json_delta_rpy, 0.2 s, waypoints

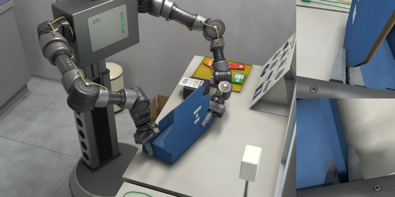R 538 -122 31, 28 5 -96, 18 -98 0, 9. L 600 129 80, 19 -93 -32, -98 -20 0, 3. Base. Camera 1507 -935 1252, -62 52 -59, 66 75 -4

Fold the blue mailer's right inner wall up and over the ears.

{"right": {"position": {"x": 0.0, "y": 1.9, "z": 1.5}, "rotation": {"roll": 0.0, "pitch": 0.1, "yaw": -0.1}, "grip": 0.00}, "left": {"position": {"x": -0.4, "y": -1.2, "z": 0.8}, "rotation": {"roll": -0.2, "pitch": -0.1, "yaw": 0.0}, "grip": 0.00}}
